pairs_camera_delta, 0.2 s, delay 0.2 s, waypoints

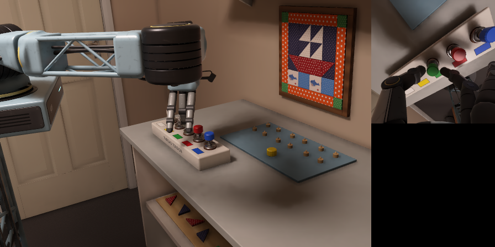R 7 -16 1315, 9 93 35, -20 36 -91, 35, tips 0 -30 176, 30 125 157, 0 28 178, -30 125 157. Base. Camera 541, -8 -93 -35

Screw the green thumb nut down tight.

position x=+0 y=+0 z=+0 rotation rx=+0.1 ry=+0.3 rz=+0.2 grip=+1 thumb thumb_x=+0 thumb_y=+1 thumb_z=+0 index index_x=+0 index_y=-1 index_z=+0 middle middle_x=+0 middle_y=+0 middle_z=+0 ring ring_x=+0 ring_y=+0 ring_z=+1 | base forward=+0 left=+0 turn_left=+0.0
